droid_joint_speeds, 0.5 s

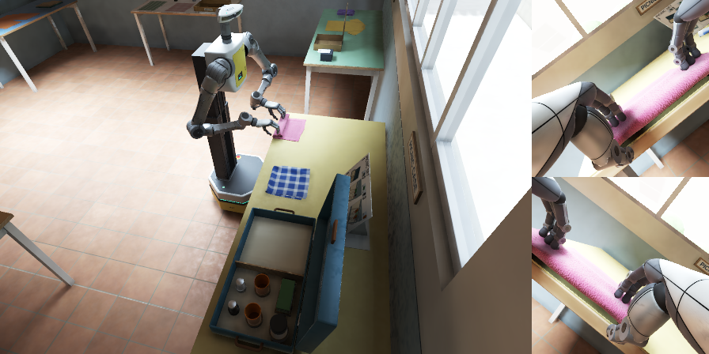R joints -27 24 -46 116 -66 -34 73, 360 -108 26, 51 9 -86, 84 16 51, 44, tips 14 21 134, 25 81 135, 7 81 135, -11 81 131. L joints 19 38 -99 116 -56 -85 104, 358 72 23, 51 -8 -86, -85 14 -51, 43, tips 14 -21 134, 25 -81 135, 7 -80 136, -12 -81 131. Torso joints 832. Base. Camera 820 -1765 1326, -22 67 -71, 96 26 -5

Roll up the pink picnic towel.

[0.15, 0.23, -0.07, -0.42, -1.52, -0.32, 1.72, 0.70, 0.001, 0.016, -0.002, -0.001, -0.008, -0.001, -0.001, -0.008, -0.001, 0.000, -0.010, 0.000, -0.07, -0.11, -0.08, -0.50, -0.69, -0.17, 0.42, 0.69, 0.001, -0.012, -0.002, 0.000, 0.006, -0.001, 0.000, 0.008, -0.002, 0.000, 0.009, 0.000, -0.001, 0.000, 0.000, 0.000]
